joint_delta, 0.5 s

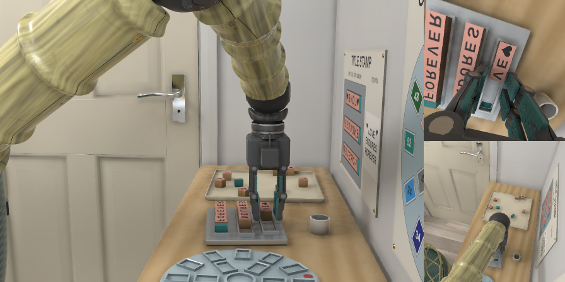R joints 140 43 39 115 -63 -67 -13, 660 -244 842, 0 -1 -100, 89 -46 0, 30. Torso joints 419. Camera 147 -1005 1150, 45 87 -18, 89 -46 -1

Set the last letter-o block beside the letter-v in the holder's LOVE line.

R517470515480542486554500
